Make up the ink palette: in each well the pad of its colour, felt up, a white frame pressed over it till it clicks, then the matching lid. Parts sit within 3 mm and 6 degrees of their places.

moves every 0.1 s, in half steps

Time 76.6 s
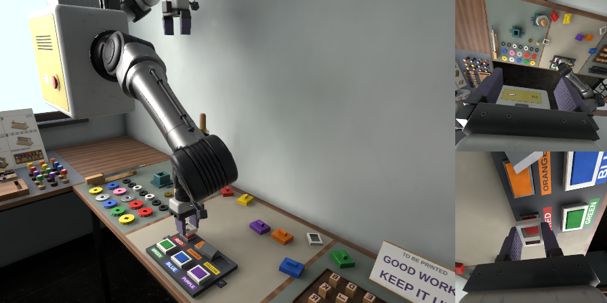C520 R469635446500600500428500431038e488552375 L451489534500600500569500428094e399459594

R500512500
R501522498
R498526499
R498526499
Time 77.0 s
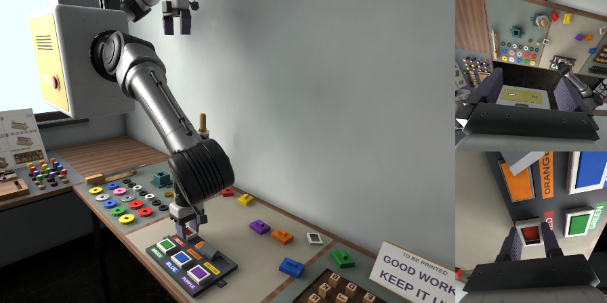C520 R468639445500600500428500431038e487554375 L451489534500600500569500428094e399459594

R500522500
R500518500
R500520500
R500528500
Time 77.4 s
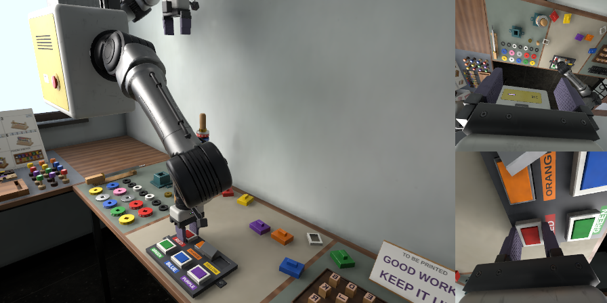C520 R469641446500600500428500431038e485556376 L451489533500600500569500428094e399459594

hold
hold
hold
R501514498
R501504498498500499511
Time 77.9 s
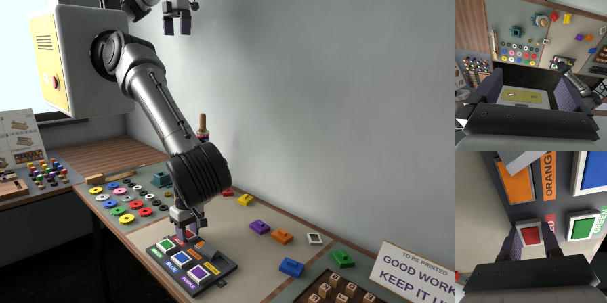C520 R469641446500600500428500431038e485556376 L451489534500600500569500428094e399459594

R501502498
hold
hold
hold
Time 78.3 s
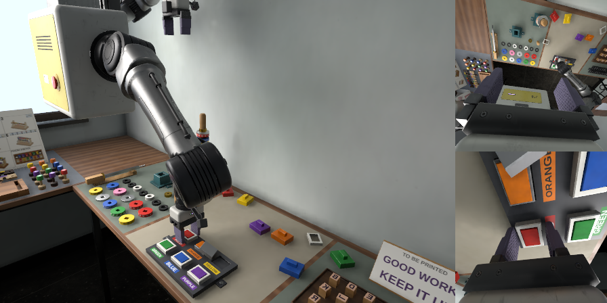C520 R469641445500600500428500431049e485556376 L451489534500600500569500428094e399459594

hold
R500478511
R498460528500500500504
R498462554500502500500e506526525
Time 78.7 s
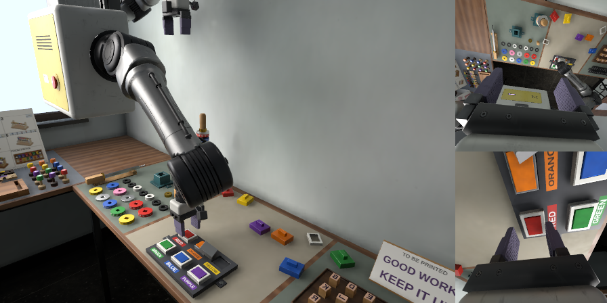C520 R468636449500600500428500431049e486556376 L451489533500600500569500428094e399459594

R497476580500504500500e497554545
R495486592502504501500
R495494594
R495498592500504500500
